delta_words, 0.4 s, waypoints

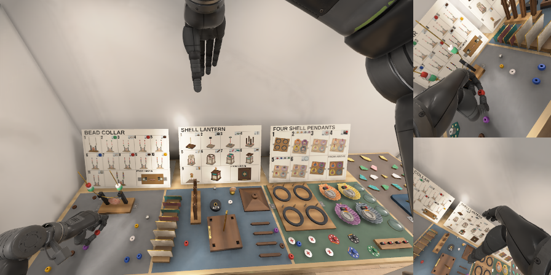R -20 97 354, 0 100 0, -5 0 100, 96, tips 15 -12 123, 21 106 124, 4 106 125, -13 107 122, -28 104 102. L -394 612 230, 0 100 0, -35 1 -94, 4, tips 18 -33 106, 18 -60 108, 7 -44 67, -10 -40 60, -21 -40 55. Base. Head -3 36. Camera 676, 0 60 80, 100 0 0

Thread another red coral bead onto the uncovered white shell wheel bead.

R away 1 tipaway 0 L right 11 up 94 away 31 tipnear 1 cw 1 close 3t500498499i501505498m500500497r500499498l500499498 B500500500
